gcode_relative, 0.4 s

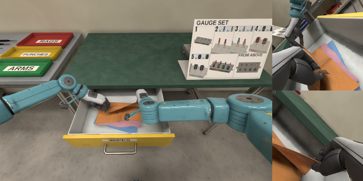R 538 -22 793, 30 1 -95, 95 9 30, 0, tips 15 45 123, 23 51 126, 5 45 124. L 504 178 770, 0 -10 -100, -1 100 -10, 0, tips 16 -45 123, 17 -58 126, 5 -53 123. Base. Head 0 49. Camera 166 0 1311, 66 0 -75, 0 -100 0

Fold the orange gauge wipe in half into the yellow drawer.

T1 G91 G1 X-22.6 Y-2.2 Z-20.0 A0.0 B1.2 C0.0 S0.0
T2 G91 G1 X-16.7 Y1.7 Z-12.3
